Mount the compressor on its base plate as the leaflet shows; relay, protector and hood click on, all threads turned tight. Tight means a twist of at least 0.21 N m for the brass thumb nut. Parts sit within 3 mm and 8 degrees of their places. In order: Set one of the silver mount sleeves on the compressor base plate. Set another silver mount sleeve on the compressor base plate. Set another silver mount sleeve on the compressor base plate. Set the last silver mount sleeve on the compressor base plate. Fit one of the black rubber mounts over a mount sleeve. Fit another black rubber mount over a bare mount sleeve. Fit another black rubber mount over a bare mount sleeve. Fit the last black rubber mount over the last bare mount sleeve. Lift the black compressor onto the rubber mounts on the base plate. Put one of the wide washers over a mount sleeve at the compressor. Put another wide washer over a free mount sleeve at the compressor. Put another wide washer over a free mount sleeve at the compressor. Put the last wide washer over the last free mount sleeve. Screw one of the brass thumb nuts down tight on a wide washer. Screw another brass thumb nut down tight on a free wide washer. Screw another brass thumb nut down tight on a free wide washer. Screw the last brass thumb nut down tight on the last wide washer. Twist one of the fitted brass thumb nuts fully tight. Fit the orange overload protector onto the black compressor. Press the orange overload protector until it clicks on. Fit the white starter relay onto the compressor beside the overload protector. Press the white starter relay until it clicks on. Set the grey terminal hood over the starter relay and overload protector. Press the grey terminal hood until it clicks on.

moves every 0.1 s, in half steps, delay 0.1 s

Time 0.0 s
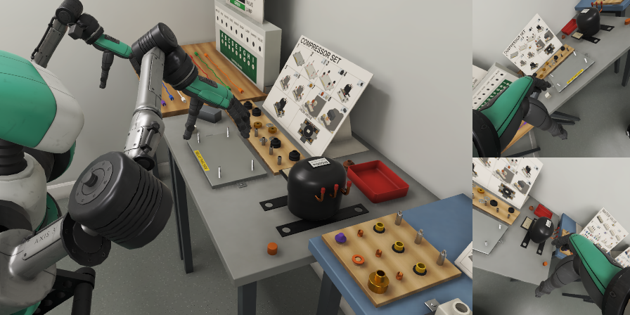C532 R489600433500600500598500521096t515488623i521606624m504606625r487607622l472604602e464575345 L421605513500600500402500479096t515512623i521394624m504394625r487393622l472396602e342620516

hold
R497494499 L497494499
R497482499e496488502 L497484499e513498509
R496466500501500497500e494474501 L497470499499500498500e519490511
R495452498e488458499 L497456499501500497500e513472509
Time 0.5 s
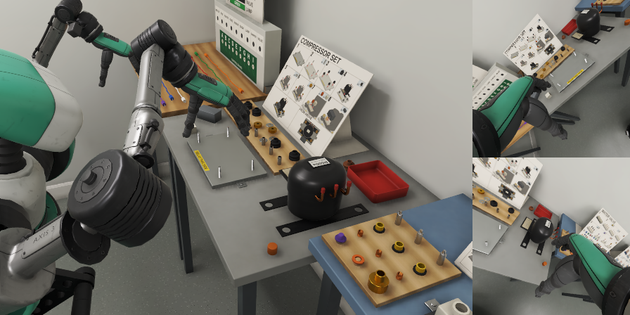C532 R488598433500600500598500521096t515488623i521606624m504606625r487607622l472604602e464574346 L421603513501600500402501479096t515512623i521394624m504394625r487393622l472396602e344620517

R495446498e484450499 L495448498e511458508
R497442499e483450502 L496440497e516452510
R500446500e484450503 L500444500e512452507
R502452499e485452501 L503452501e502454504
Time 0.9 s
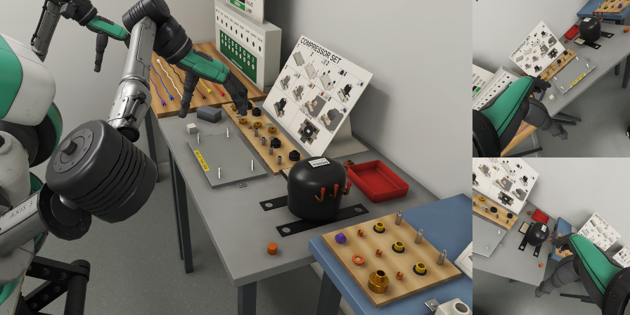C532 R487586433501600501598499521096t515488623i521606624m504606625r487607622l472604602e461565346 L420591512502600500402502479096t515512623i521394624m504394625r487393622l472396602e347613519

R502458499e487454500 L500458500e498456501
R500456500e485454501 L499454498e498454501
R500458500e487456502 L500456500e498456501
R500458500e487458502 L502458499e498456501
